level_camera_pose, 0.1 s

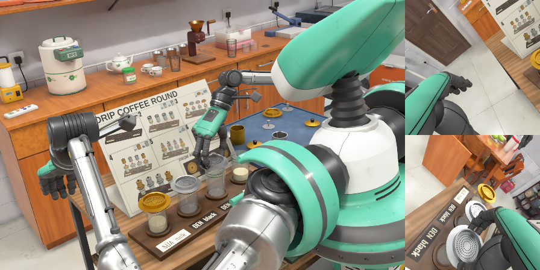R -8 548 990, 1 100 0, -68 0 -73, 55, tips 15 12 125, 24 82 125, 6 82 125, -10 43 56, -22 42 51. L -269 442 653, 0 100 0, 63 0 -78, 96, tips 15 12 123, 21 -106 124, 4 -106 125, -13 -107 122, -28 -104 102. Base. Camera 685, -3 43 90, 100 7 0
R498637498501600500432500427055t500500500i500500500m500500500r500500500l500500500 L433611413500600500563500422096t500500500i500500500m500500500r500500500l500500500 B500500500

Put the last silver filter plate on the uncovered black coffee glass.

R498640498500600500432500427040t502525495i499489499m500489498 L433610413
